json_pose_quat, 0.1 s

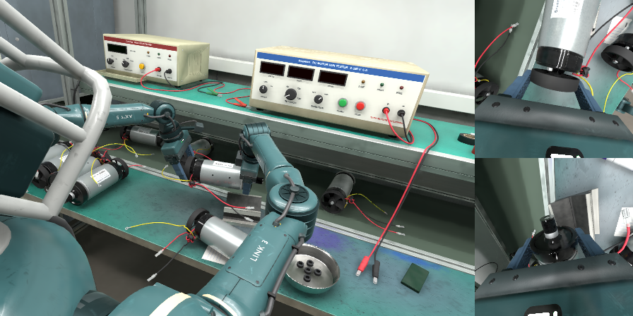R 704 -92 134, 43 14 -89, -87 -18 -45, 81. L 664 103 132, 27 -28 -92, -95 -20 -22, 83. Camera -69 -321 579, 85 30 -42, 38 -92 10
{"right": {"position": [0.704, -0.092, 0.134], "rotation": [0.197, -0.757, 0.610, -0.128], "gripper": 0.081}, "left": {"position": [0.664, 0.103, 0.132], "rotation": [0.020, 0.750, -0.631, 0.197], "gripper": 0.083}}

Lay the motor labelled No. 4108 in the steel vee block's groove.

{"right": {"position": [0.711, -0.138, 0.136], "rotation": [0.191, -0.772, 0.594, -0.119], "gripper": 0.071}, "left": {"position": [0.662, 0.056, 0.135], "rotation": [0.019, 0.763, -0.614, 0.200], "gripper": 0.073}}
